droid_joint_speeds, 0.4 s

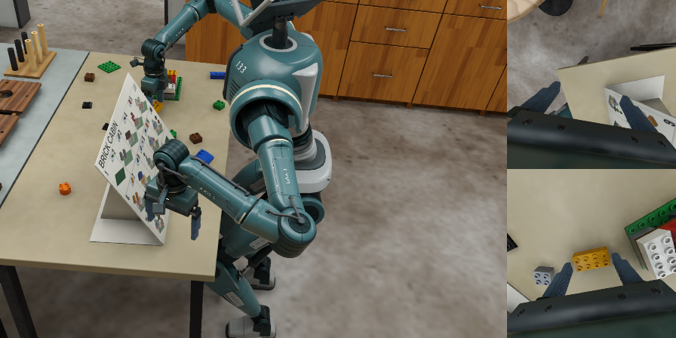R joints 95 55 -114 112 -95 70 73, 411 -243 790, 0 1 -100, -27 -96 -1, 73. L joints -48 68 61 134 87 -108 92, 249 419 899, -1 0 -100, 92 -40 -1, 110. Torso joints 316. Base. Camera 117 1258 1802, -4 -76 -64, -99 -3 10

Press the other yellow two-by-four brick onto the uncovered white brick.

[-0.05, -0.02, -0.01, -0.03, -0.04, -0.04, 0.00, 0.49, 0.00, 0.00, 0.00, 0.00, 0.00, 0.00, 0.00, 0.00, 0.000, 0.000, 0.000, 0.000]
